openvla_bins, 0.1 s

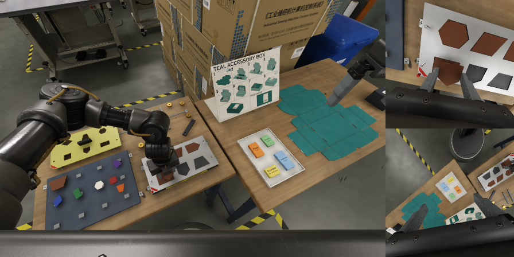R 362 -62 362, 0 58 81, -100 0 0, 110. L -110 184 712, 0 59 81, 90 -35 26, 51. Base. Head 0 54. Camera 743, 0 -58 -81

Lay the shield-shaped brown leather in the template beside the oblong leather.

128 128 128 128 128 128 255 143 125 135 129 129 129 109 128 128 128 128 128
